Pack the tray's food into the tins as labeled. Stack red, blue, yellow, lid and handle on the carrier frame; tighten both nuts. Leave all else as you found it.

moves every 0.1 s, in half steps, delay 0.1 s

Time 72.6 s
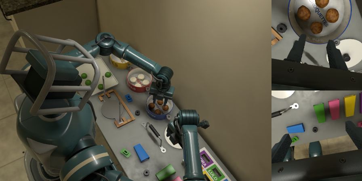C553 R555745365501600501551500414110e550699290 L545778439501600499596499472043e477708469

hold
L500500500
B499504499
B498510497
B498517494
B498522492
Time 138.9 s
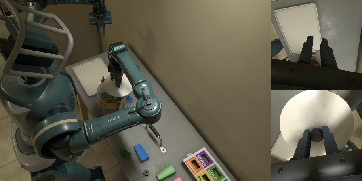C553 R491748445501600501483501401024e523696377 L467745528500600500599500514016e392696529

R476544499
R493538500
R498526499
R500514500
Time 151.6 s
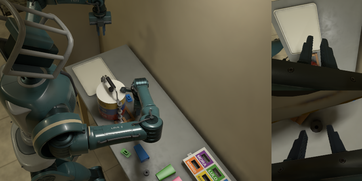C553 R519796439500600501508499600040e526715368 L467745528500600500599500514016e392695529

hold
hold
R500510500
R497520500
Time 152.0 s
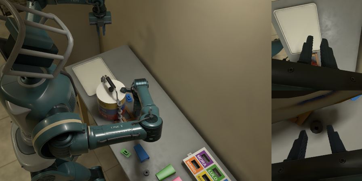C553 R519796439500600501509499600040e526715369 L467745528500600500599500514016e392695529

R497526500
R497524500
R500520500
R500516500
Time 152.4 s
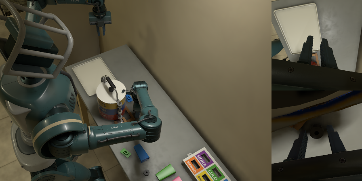C553 R518801440500600501508499600040e525717370 L467745528500600500599500514016e392695529

hold
hold
R500500500
R500500500500500500460
hold
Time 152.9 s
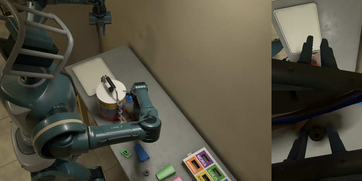C553 R518803440500600501508499600040e525719370 L467745528500600500599500514016e392695529

hold
hold
hold
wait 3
R500480500
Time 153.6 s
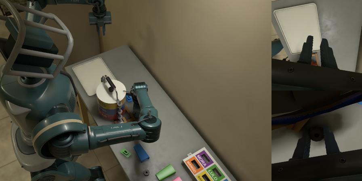C553 R518803439500600501509499600026e525719370 L467745528500600500599500514016e392695529

R500456500500498500500
R500424503500492500500
R498406503500482500500
R495406514500460500500
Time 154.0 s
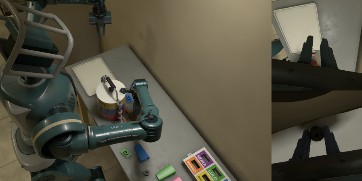C553 R518794440500600501506499600026e526714369 L467745528500600500599500514016e392695529

R490418523500438500500
R488432533497428500500
R484438538498426499500
R480442540500424500500
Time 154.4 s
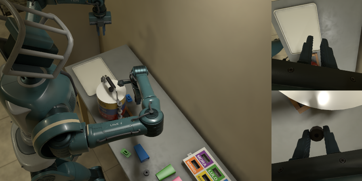C553 R517776444500600501467500595026e526705371 L467745528500600500599500514016e392695529

R481446538500424500500
R479448539500424500500
R474452538500424500500
R471456536500424500500
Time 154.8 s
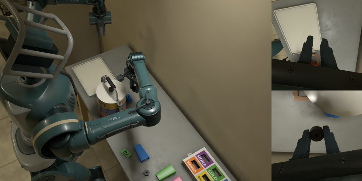C553 R512764452501600500422500563026e523700378 L467745528500600500599500514016e392695529

R467458535500424500500
R462460534500424500500
R459462532502424501500
R455464527500424500500
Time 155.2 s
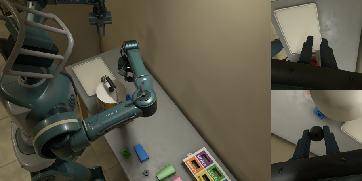C553 R505755460501600500401501513026e519697386 L467745528500600500599500514016e392695529

R453462523500424500500
R450462517500424500500
R446462512500424500500
R442464507500424500500
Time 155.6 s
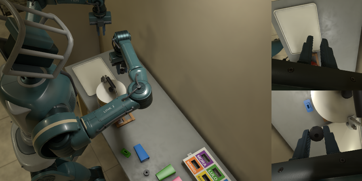C553 R495747465501600501409501458026e515694392 L467745528500600500599500514016e392695529

R439466505500424500500
R437474498500426500500
R435486494500426500500
R444510491499434502500
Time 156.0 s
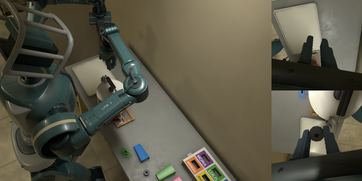C553 R482740465501600501445501416026e511691396 L467745528500600500599500514016e392695529

R458532493499446502500
R476548495500468500500
R490552497500488500500
R498546499
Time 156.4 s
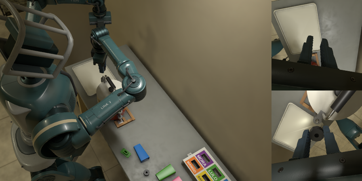C553 R473746464501600501481501402026e510694398 L467745528500600500599500514016e392695529

R500532500
R500516500
hold
hold
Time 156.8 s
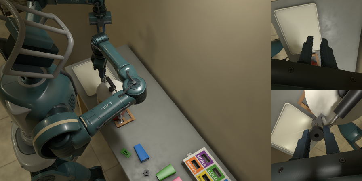C553 R473753464500600500482500402026e511698399 L467745528500600500599500514016e392695529

hold
R501506498
R503514500
R503520500
R500520500
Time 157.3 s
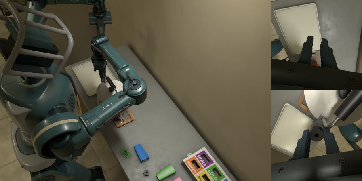C553 R473755464500600500482500402026e511699398 L467745528500600500599500514016e392695529

R498520499
R500516500
R502514501
R502510501
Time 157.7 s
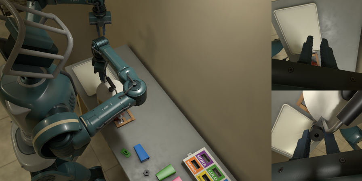C553 R473758464500600500482500402026e511701398 L467745528500600500599500514016e392695529

R501506498
hold
R501502498
hold
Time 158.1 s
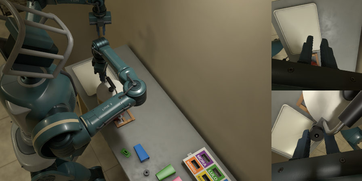C553 R473759464500600500482500402026e511701399 L467745528500600500599500514016e392695529

hold
hold
hold
R501502498500500500510
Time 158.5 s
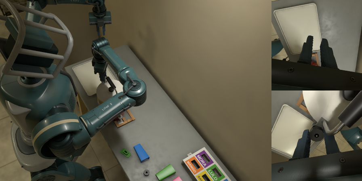C553 R473759464500600500482500402026e511701399 L467745528500600500599500514016e392695529

R501502498500498500508
hold
hold
R499496502
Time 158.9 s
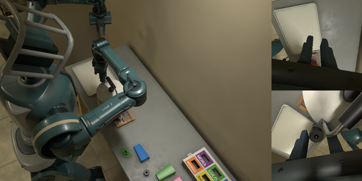C553 R473760464500600500483500401034e511702398 L467745528500600500599500514016e392695529

R500480500
R500460500
R501432498
R502412494500502500506
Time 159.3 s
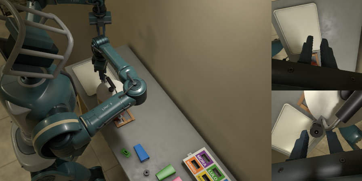C553 R473754464500600500483500401034e511700398 L467745528500600500599500514016e392695529

R512418477500504500500
R523440455500504500500
R539466427500506500500
R550486403500508500500
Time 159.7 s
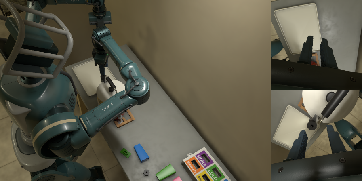C553 R477739457500600501480501402040e513692393 L467745528500600500599500514016e392695529

R556496392500508500500
R558502389500508500500e544504383
R559508387497508500500e536504375
R557518390497508500500
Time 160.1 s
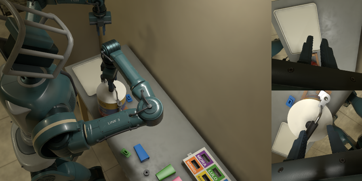C553 R488738434500600502474502403040e524691371 L467745528500600500599500514016e392695529

R552540397497508500500
R550562403497508500500
R548576409500510500500
R546578412500510500500
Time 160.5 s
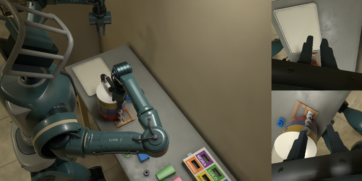C553 R500747413500600501469501405040e528697346 L467745528500600500599500514016e392695529

R544578413498508499500
R546578412498508499500
R544578413500508500500
R546580412500508500500
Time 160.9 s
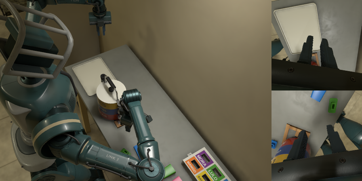C553 R509764395500600501463501407040e523707323 L467745528500600500599500514016e392695529

R544578413500508500500e449520415
R544578413498508499500e451508426
R546576415498508499500e452506437
R545574416500508500500
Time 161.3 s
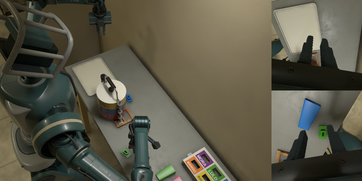C553 R519781376500600501457501410040e513711304 L467745528500600500599500514016e392694529

R537564427500506500500
R530552443500504500500
R524538458498504499500
R515526469
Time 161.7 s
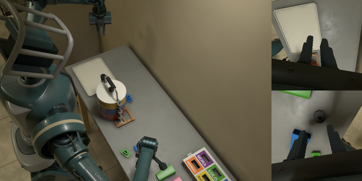C553 R527794362500600501454501411040e505713295 L467745528500600500599500514016e392695529

R508512486
hold
R500500500
hold
R500502500
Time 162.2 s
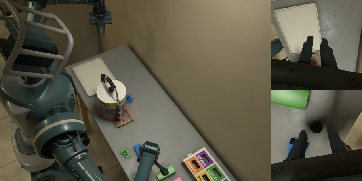C553 R528796359501600501453501412040e503713293 L467745528500600500599500514016e392695529

R503512500
R504522498
R503526500
R500524500
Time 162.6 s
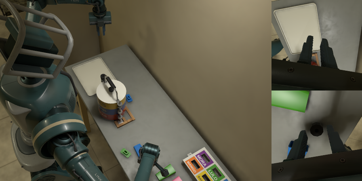C553 R529799359501600501453501412040e504714294 L467745528500600500599500514016e392695529

R500520500
R500514500
R500508500
hold
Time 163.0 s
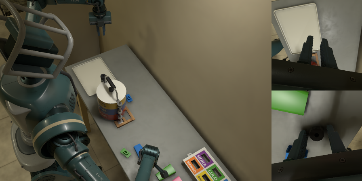C553 R529803359501600501453501412040e505715295 L467745528500600500599500514016e392695529

hold
R500500500500500500460
hold
hold
hold
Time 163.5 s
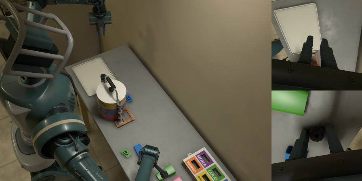C553 R529803359501600501453501412031e505716295 L467745528500600500599500514016e392695529

hold
hold
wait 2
R499480502
R498458506
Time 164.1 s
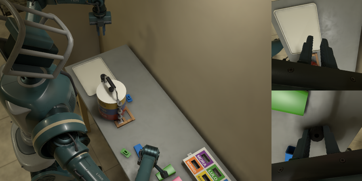C553 R529803359501600501453501412027e505716295 L467745528500600500599500514016e392695529

R490432520500496500500
R480418540500492500500
R468412566500490500500
R460420585499490502500e547488550
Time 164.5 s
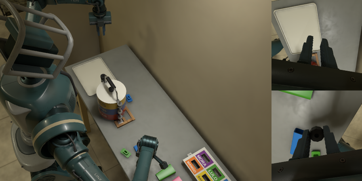C553 R526788365501600501456501410027e504713294 L467745528500600500599500514016e392695529

R455424594499488502500e557488565
R454424595502488501500e557484575
R454426595502488501500e556480589
R454426595500488500500e553474597 Le497506500
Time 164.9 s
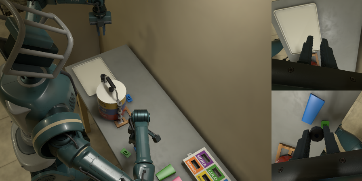C553 R516771384501600501464501407027e515710307 L467745528500600500599500514016e392694529

R454424598500486500500
R453424597502486501500
R454424595502488501500
R455426594500488500500
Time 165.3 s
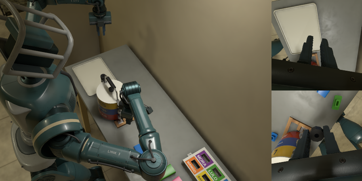C553 R506755405500600501473501404027e525704329 L467745528500600500599500514016e392695529

R458430591500488500500
R461442583502490501500e498460596
R470478560502492501500
R480514540
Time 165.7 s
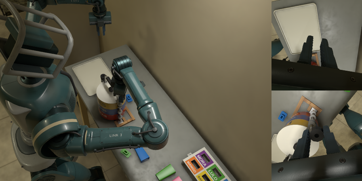C553 R497742423500600501481501402027e528696352 L467745528500600500599500514016e392695529

R491540518500498500500
R497548508
R499542502
R500532500
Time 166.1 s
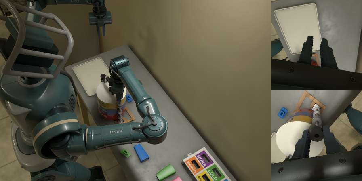C553 R495750427500600500482500402027e527698358 L467745528500600500599500514016e392695529

hold
R501504498
hold
R500500500
R500502500
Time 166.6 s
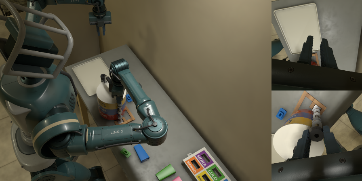C553 R495753426500600501482501402027e528700358 L467745528500600500599500514016e392695529

R500508500
R501514498
R501518498
R500520500
